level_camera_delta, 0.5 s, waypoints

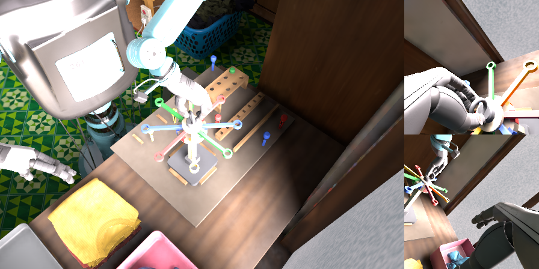R -327 638 285, 34 94 -4, 93 -34 -11, 96, tips 15 -12 123, 21 106 124, 4 106 125. L -14 694 491, 0 100 1, -99 0 13, 17, tips 15 -31 125, 21 -63 125, 4 -63 125. Base. Camera 991, 1 85 53, 100 -2 0

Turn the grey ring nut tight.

R500500500m500500500 L502501497500588500501t500500500i500500500m500500500
